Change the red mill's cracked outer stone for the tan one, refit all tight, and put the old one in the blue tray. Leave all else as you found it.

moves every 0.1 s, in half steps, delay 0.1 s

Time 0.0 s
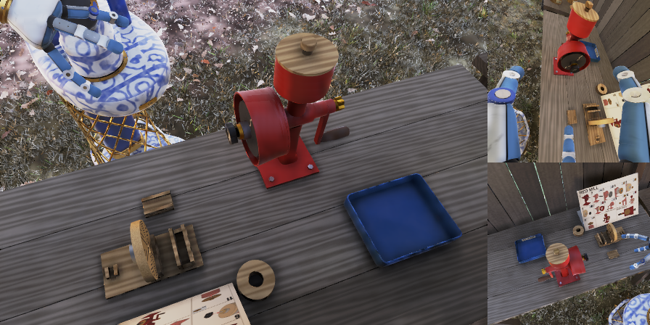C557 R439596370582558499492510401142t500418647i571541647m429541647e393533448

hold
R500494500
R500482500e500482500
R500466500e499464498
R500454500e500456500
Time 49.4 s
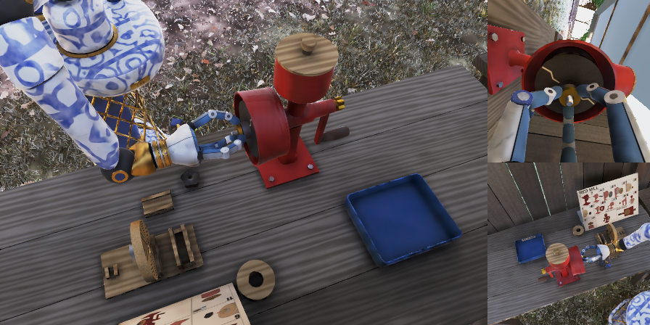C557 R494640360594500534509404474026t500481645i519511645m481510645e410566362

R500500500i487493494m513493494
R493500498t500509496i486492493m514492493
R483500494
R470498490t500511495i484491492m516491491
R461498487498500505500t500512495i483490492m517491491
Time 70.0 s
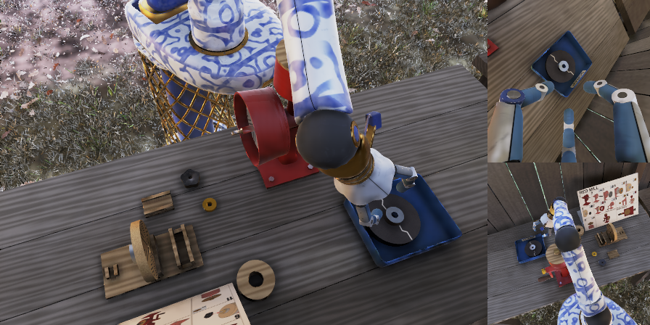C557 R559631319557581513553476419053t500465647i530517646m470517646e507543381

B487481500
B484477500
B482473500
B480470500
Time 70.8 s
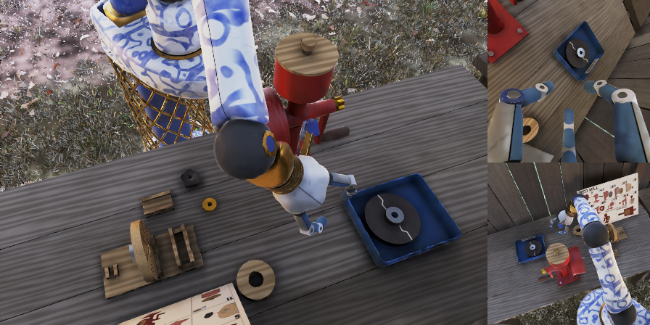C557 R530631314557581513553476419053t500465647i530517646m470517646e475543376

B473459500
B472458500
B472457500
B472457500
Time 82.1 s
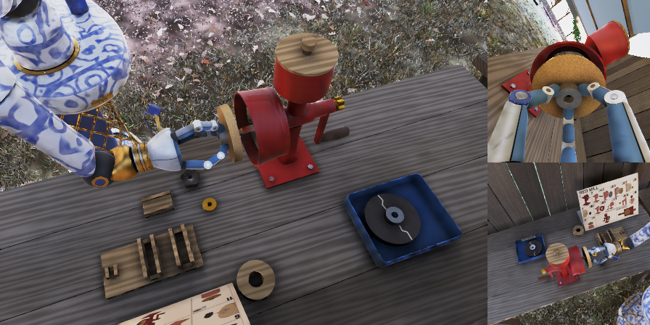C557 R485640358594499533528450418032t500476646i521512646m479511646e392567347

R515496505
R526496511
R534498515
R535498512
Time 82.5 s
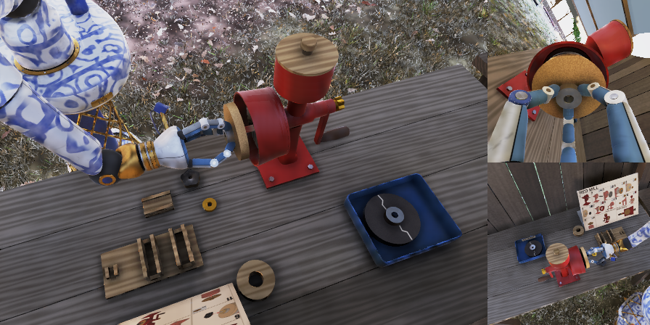C557 R490640359595499533528450418032t500476646i521512646m479511646e395568348

R533494513
R526496511
R519496510
R513496506
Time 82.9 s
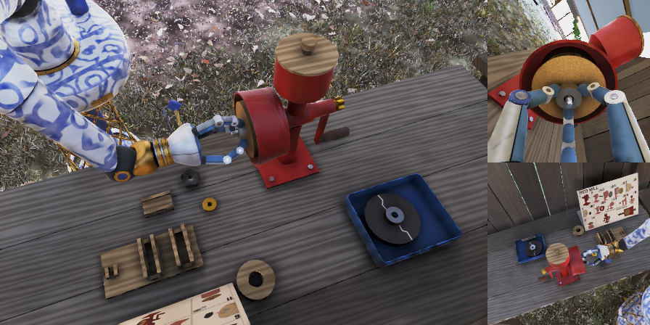C557 R496640361594499533528450418032t500476646i521512646m479511646e398569348

R508496505500500500500t500522489i475483484m528485482
Rt500508497i491494496m511495496
R501496502502500499500t500499500i501500500m500500501
R501498502t500499500i501501500m499500500
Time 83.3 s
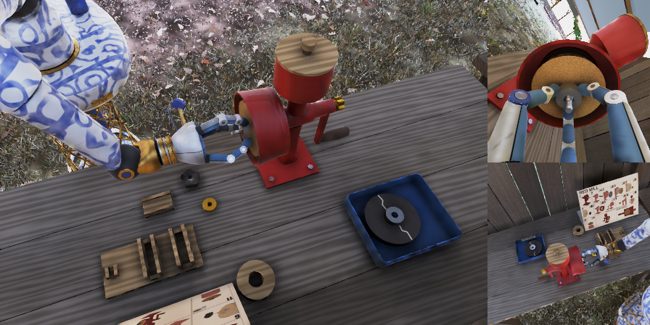C557 R497640362594499533528451418034t500475646i522512646m478512647e399569349

R498498501t500499500i502501500m499501500
R490498497t500499500i502501500
R478500493t500495500i505503500m496504499
R463500489t500492500i506503500m495505499
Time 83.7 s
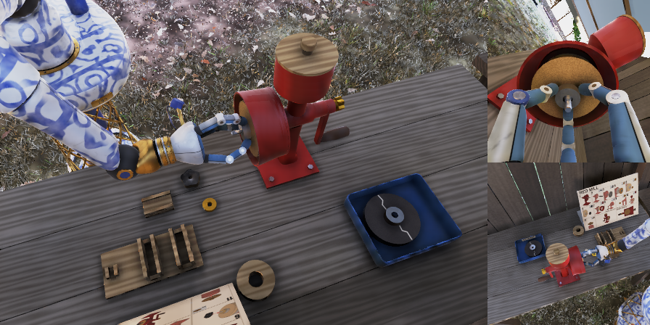C557 R495639361594499533528451418040t500472647i524514646m475514647e398568348

R453500484t500494500m494504499
R458502486m497502500
R470500490
R485500495
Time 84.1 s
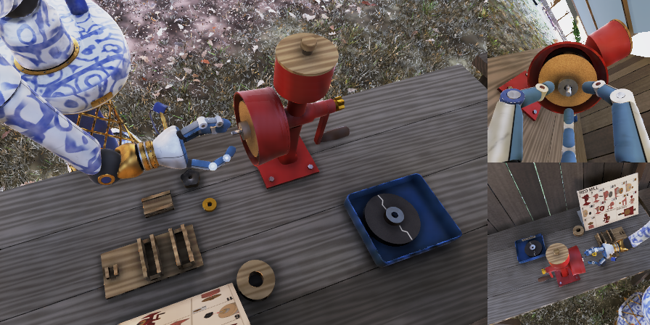C557 R487639358595499533528451418052t500466647i529516646m470517646e393567347

Rm501499500
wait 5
R500500500
hold
hold
Rt500498501i502502501m498501501
Rt500486504i512507504m488507504
Rt500472504i527516504m473516504
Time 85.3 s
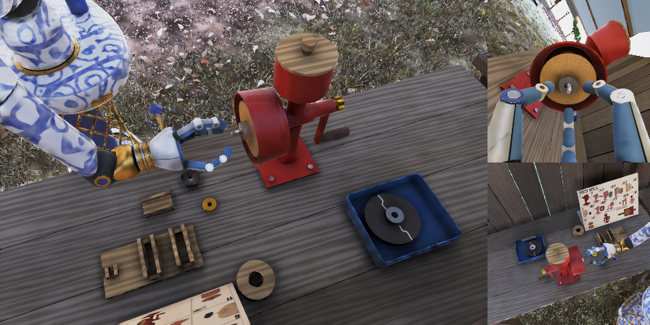C557 R486640358594499533528451418052t500466647i529516646m471517646e392567347

Rt500459500i536521500m464521500
Rt500468497i531518496m469518496
Rt500478496i519511496
hold
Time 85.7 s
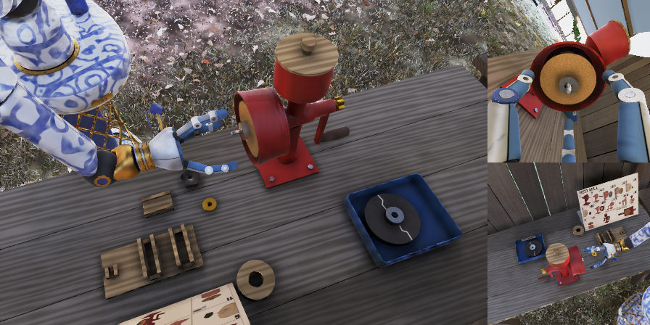C557 R486640358594499533528451418136t500424649i565538648m434538648e392567347

hold
hold
R495500498501500502500t500511500i495497500m505497500
R490500495500500504500t500513500i490494500m510494501
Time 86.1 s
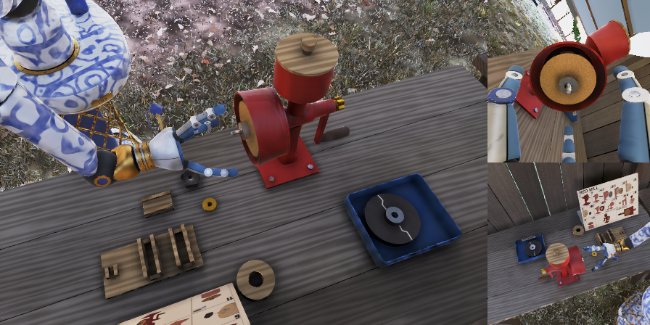C557 R486640358594499533528451418142t500418647i571541647m430541646e392567347

R482498492493496509500t500511499m511494500
R477498490488494513500t500508499i491495499m510494500
R473500487485492521500t500506499i491495499m509495499
R473504485482490526500t500505500i491495500m510495500
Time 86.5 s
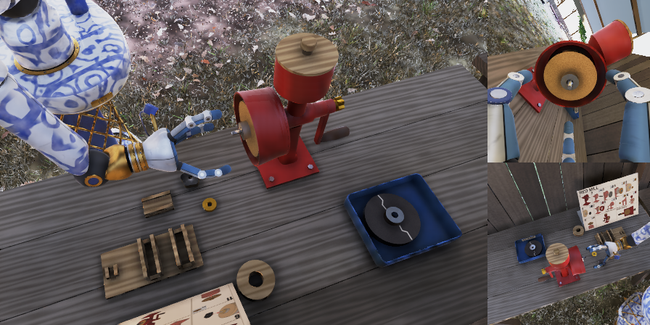C557 R482640356593509535535449421118t500433647i559534647m443533647e391560350

R476504483479488528500t500505500i490494500m510494500
R482506481477488528500t500506500i489494500m511494500
R485508478477490530500t500508500i490494500m510494500
R488510479479490530500t500508500i490494500m510494499
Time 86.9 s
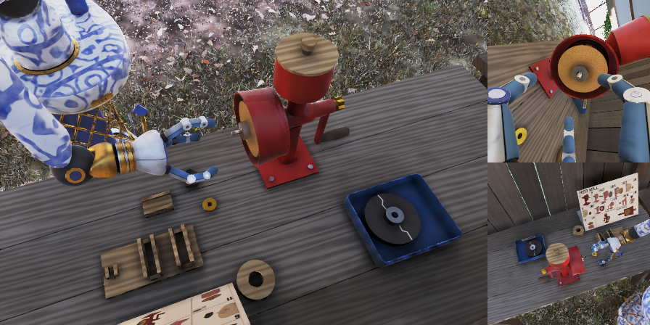C557 R477642352586534539552446434095t500440647i547527647m454526647e394550357

R492512479479488530500t500508500i490494495m510494494
R494516479477488530500t500508500i490494492m510494491
R496518480477490530500t500509500i490494488m511494487
R499518481477490530500t500510497i491495490m504498494
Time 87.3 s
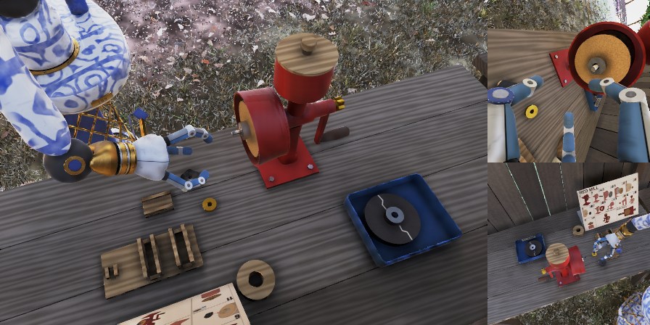C557 R475645348574555539567449446072t500448647i535520643m466520642e398546362

R501522480477488530500t500512492i496498494m504498494
R504524481477488528500t500512489i497498497m502499498
R504524483479490528500t500511490i500500499m501499499
R504524483479490530500t500510497i492496496m507496496
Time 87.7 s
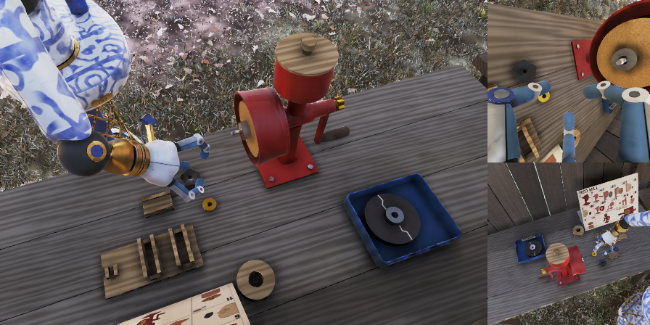C557 R474651344557575534581457460052t500463640i528516633m472516633e406544367

R507528484477490530500t500497503i499500500m501499500
R508530488477490530500t500498500
R507532491477488530500t500502497i498499500m502499500
R507532491477488530500t500511493i488493493m512493493
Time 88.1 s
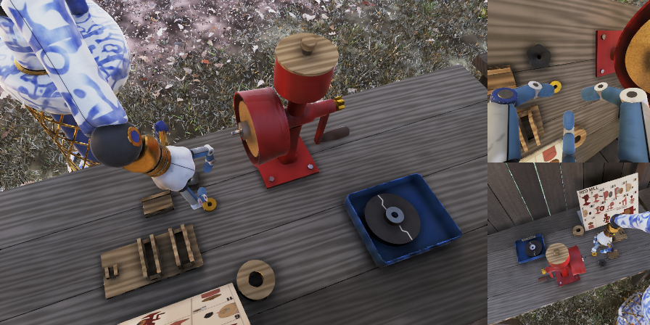C557 R475658340533592523593472474046t500466637i525515632m475515632e419547375

R510534492477490530500t500502497i501500500m499500500
R509534495477490528500m496502502
R506532498480490525500e558532544
R504528500483492522500e550530541
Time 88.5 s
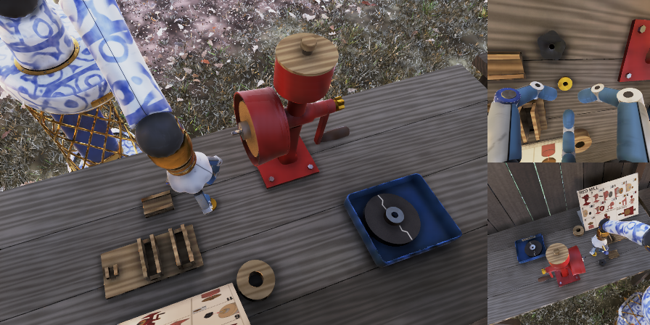C557 R476666338512599509598490486040t500470633i524514631m476513632e431553383

R504520500487494516500i502501501e534524527
R503512501491496510500m499501500e519514516
R501506502
R500502500
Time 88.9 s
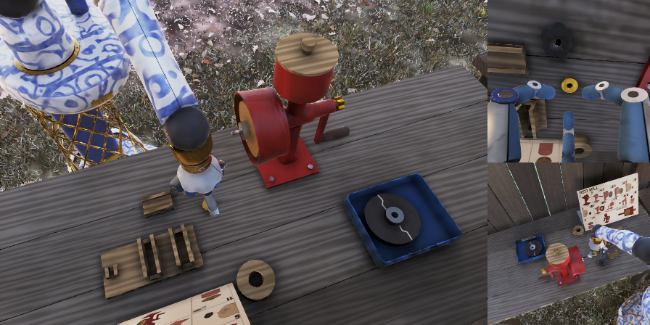C557 R477669338501600501600499490045t500469633i526515633m474515633e436557387

hold
hold
R500506500
R501516502
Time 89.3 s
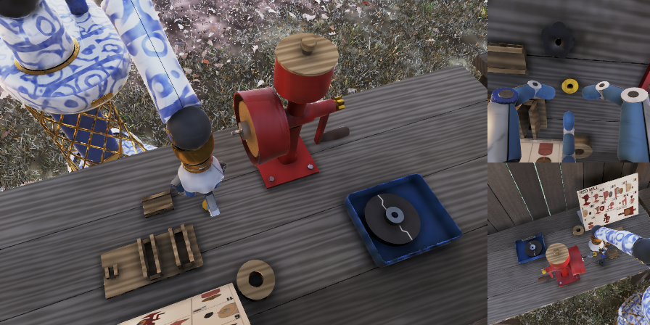C557 R477670337501600501600499490045t500469633i526515633m474515633e436557387

R503528501499500503500
R503538501
R503538501
R501534502
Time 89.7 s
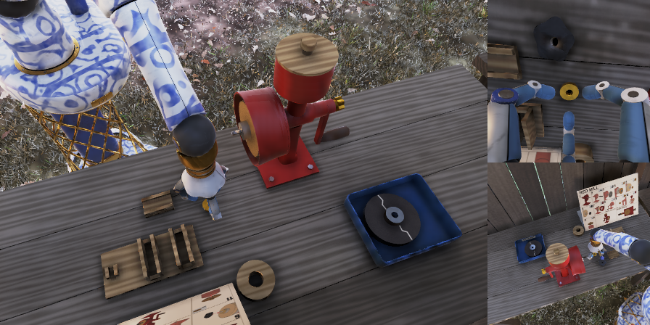C557 R477678338500600500600500490045t500469633i526515633m474515633e439562386

R502528499
R500524500t500501500i497499500m503498500
R500514500t500503500i496498500m505497500
R500508500i495498500
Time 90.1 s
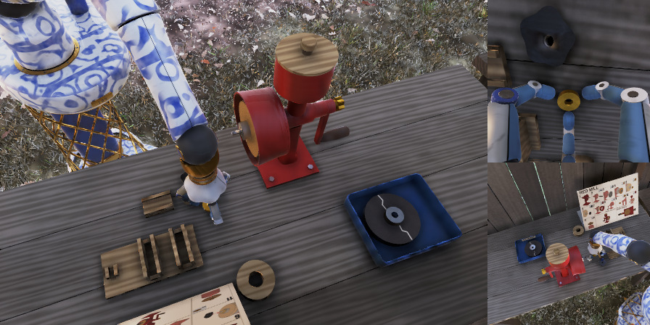C557 R477683338500600500600500490043t500470633i525515633m475515633e440565385

R500506500t500505500i496497500m504498500
R498504501500502500500t500505500i496498500m504498500
Ri496498500m504498500
R500504500500502500500t500503500i496498500m504498500
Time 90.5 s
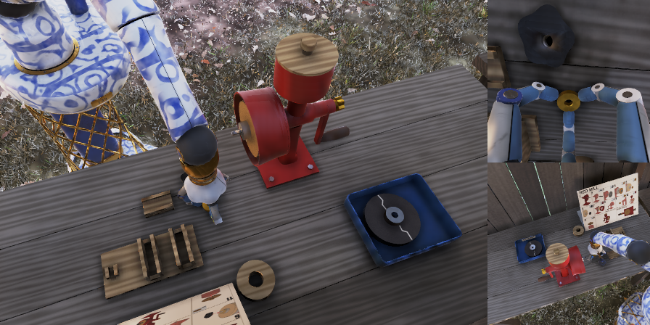C557 R477683338500600500599500489031t500475632i520512632m480512632e440566385

Rt500503500i500500501m499500500
Rt500500499i498499499m502499499
Rt500503498i494497497m506496497
Rt500506497i490494494m511494494
Rt500506497
R498496501t500506497
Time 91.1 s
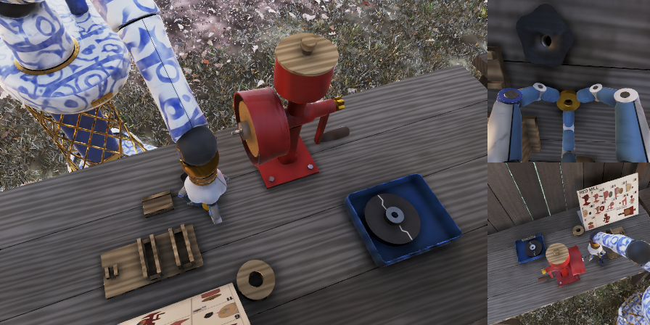C557 R477683338500600500599500489028t500477631i519510631m481510631e440566385

R498488501
R498474501502500495500
R498462501504500488500
R496454500507502480500
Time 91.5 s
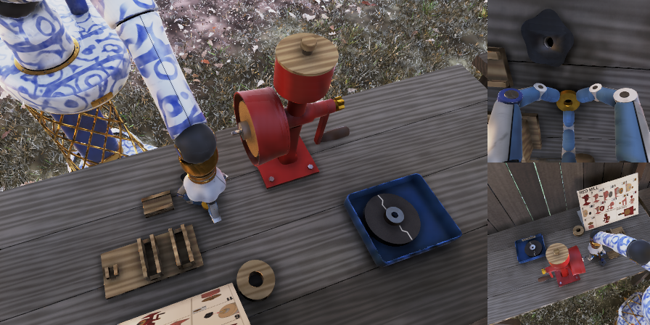C557 R477679338503600501599497489028t500477631i519510631m482510631e437561384

R494448502511502474500
R493446503514500469500
R490448506514500464500
R490452508514500464500e425458461
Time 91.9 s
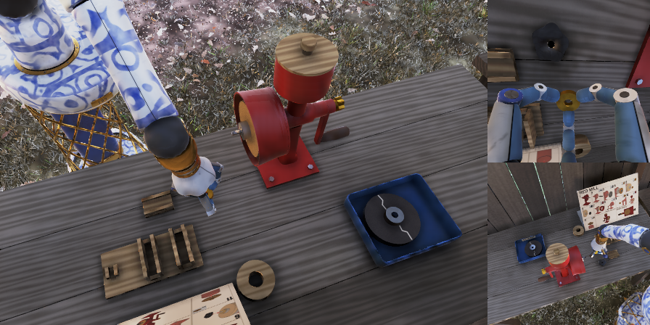C557 R477670338520598507597481487028t500477631i519510631m482511631e427552379

R491454510516500464500
R492458512516502464500
R492460512516502464500
R493462516516500464500
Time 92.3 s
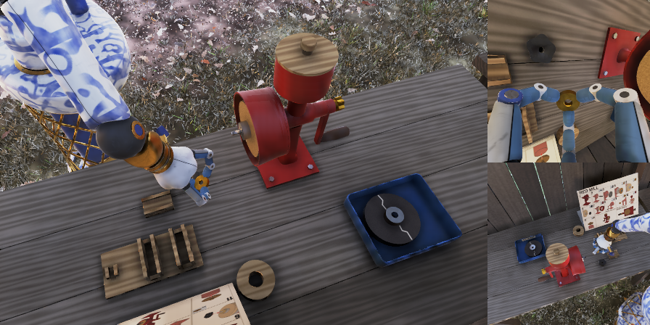C557 R475659341548586518588455482028t500477631i519510631m482511631e406543368

R494466517516500464500
R494468517515502462500
R496470519515502462500
R499474520516500464500i490496495e448522465
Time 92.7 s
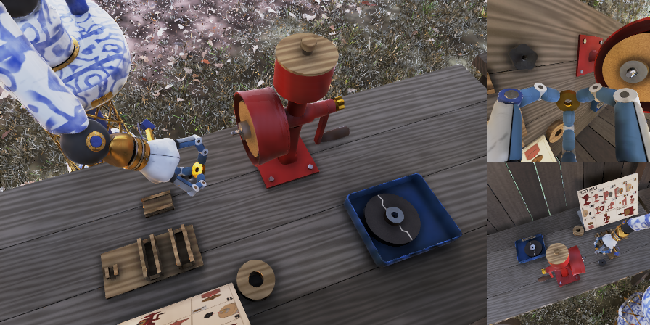C557 R475652345566571525575438477028t500477631i519510631m482511631e395544362

R502478521516500464500e455530466
R505480519513500463500
R505480519513500463500
R510482520516502464500
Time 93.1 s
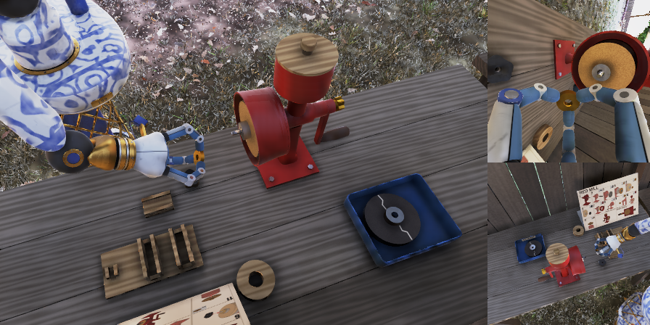C557 R476646349583548530556423469028t500477631i519510632m482511632e384549355

R514486520516502464500
R517490521514500464500
R521492520512500465500
R527494520512502470500
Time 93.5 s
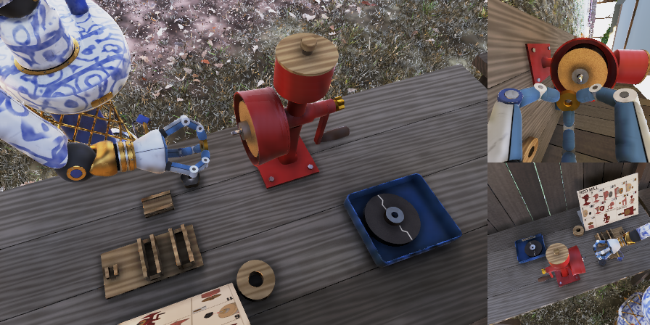C557 R479641354592520533534415460028t500477631i519510632m482510632e377561347

R528496517508502477500
R525498514505500485500
R519498510503500492500
hold
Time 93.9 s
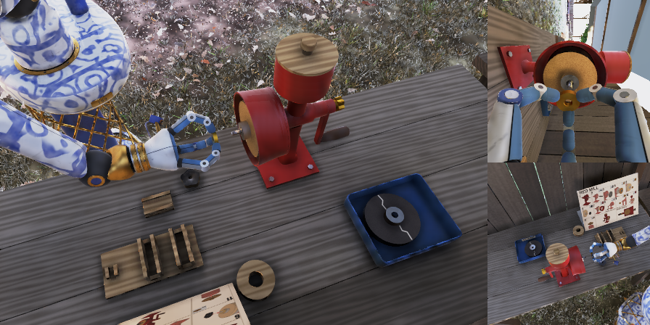C557 R485640357594502533518413454028t500477631i519510632m482510632e378573343

R503500503
hold
hold
R503500501
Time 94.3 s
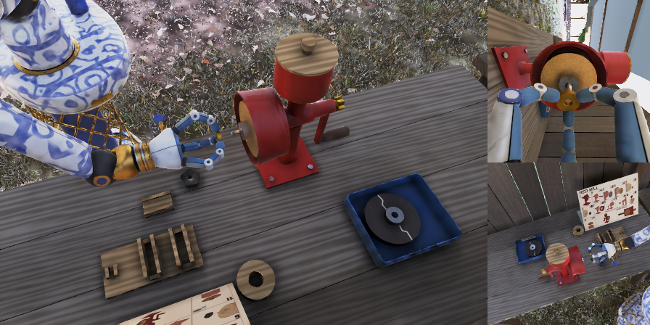C557 R486640358594500533517413453028t500477631i519510632m482510632e378574342

R505500502
R512500504
R517498504501500497500
R519498505
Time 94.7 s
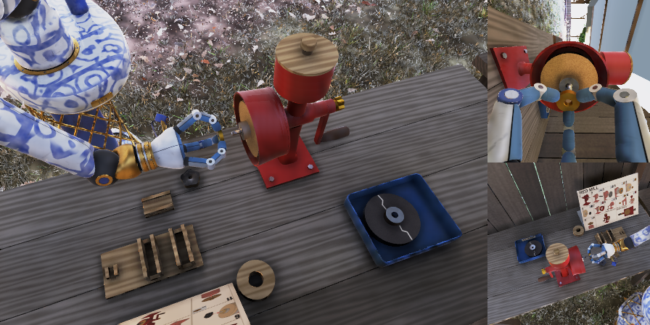C557 R488640359594500533517413453028t500477631i519510632m482510632e380575342

R519500505
R519500505t500505498i489497494m509494494
R517498504
R512498504
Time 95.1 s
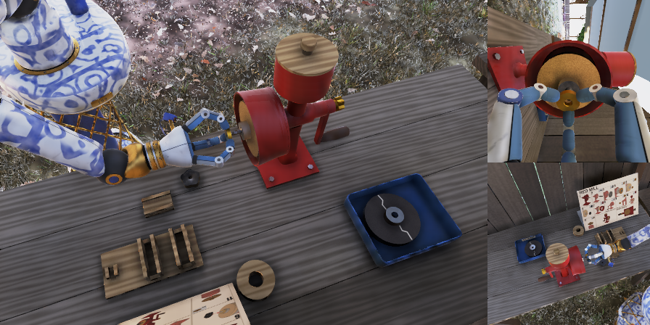C557 R492640360594499533516413453028t500477631i518510631m481510632e383577342

R508500503
hold
hold
hold
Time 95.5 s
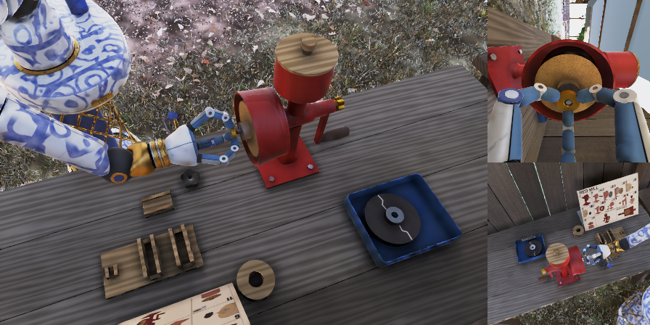C557 R494640360594499533516413453028t500477632i518511631m481510632e383577342

R503500501
R505500502i491495494m511495494
R510500503
R513500506
R515500505
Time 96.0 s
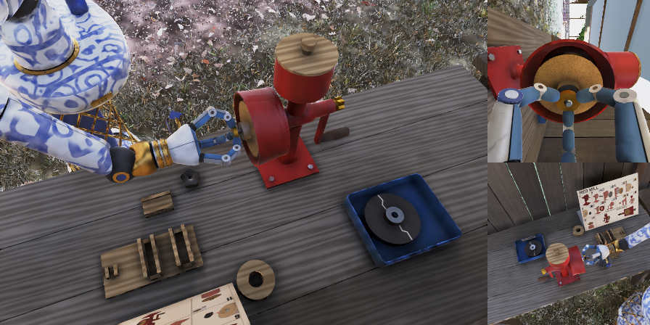C557 R495640361594499533516413453028t500477632i518511631m481510632e384577342

R515500505
R512500504
R508500503t500504498i493497496m508496496
Rt500501500i497499499m503499499
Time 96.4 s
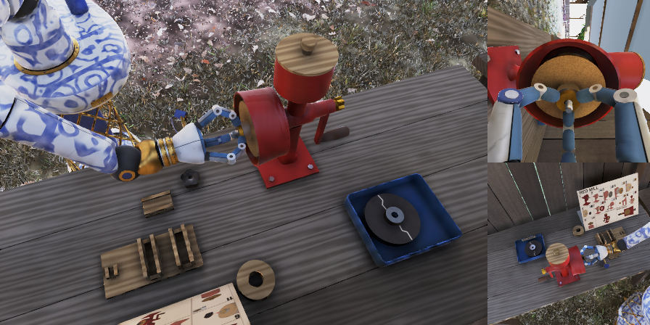C557 R497640361594499533516413453028t500477631i518511631m481510631e386578342

Rt500499500i500500501m499500500
R505500502503498501500t500498500i501501500
Rt500498500i502501500m498501500
Rt500497500i502502500m498501500
Rt500493501i506504501m494504501
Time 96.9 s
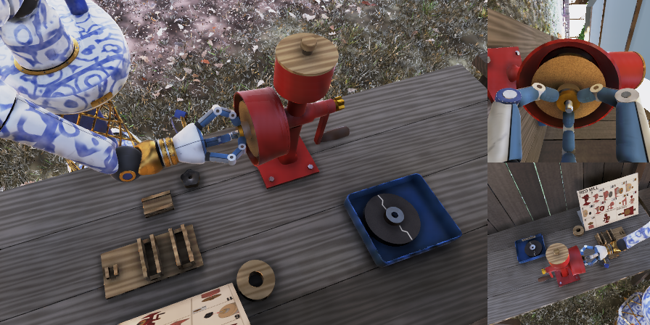C557 R498640361594499534517414452030t500475631i519511631m480511631e386578342

Rt500491502i508505502m491505502
Rt500495502i510506503m490506503
Rt500499501i510505503m494504502
Ri504502501m499501500
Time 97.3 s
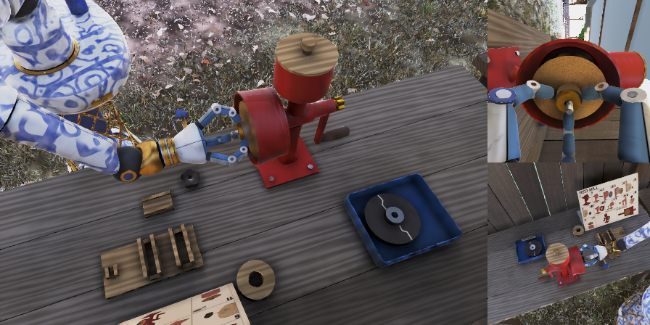C557 R498640362594499534517414452049t500468633i528516633m471516633e387578343

Ri499499500
R493498498m502499500
R486500497
R476500492
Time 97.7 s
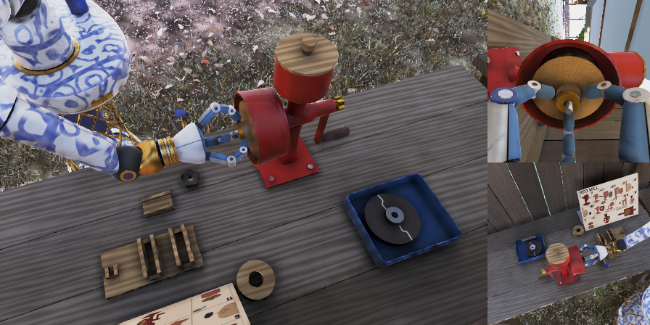C557 R497640362594499534517414452047t500469633i528516633m473516632e386578343

R468500489499500503500
R458500486499502509500
R454502486499504515500t500498502i503502503m497502503
R454500486496506523500t500494507i506503507m494503507
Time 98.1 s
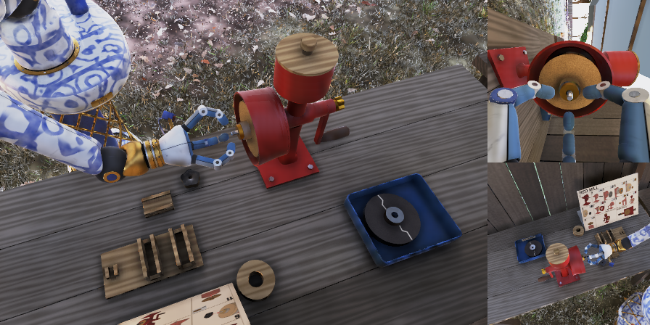C557 R488640359594506532521415452047t500468633i528516633m473516633e380572343

R456502487495506530500t500495505
R459504488496506534500t500497504i503502504
R464506490497506536500t500499501
R467508492496508538500
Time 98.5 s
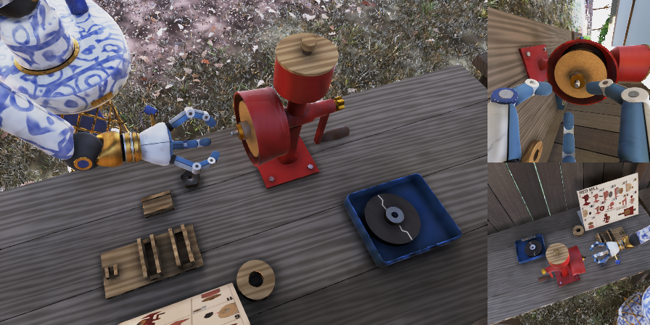C557 R479642356592529527539421453059t500464639i533519639m467519640e377556350

R469508493496508538500
R472510494495506536500
R474514495495506536500t500499500
R478518498495506536500
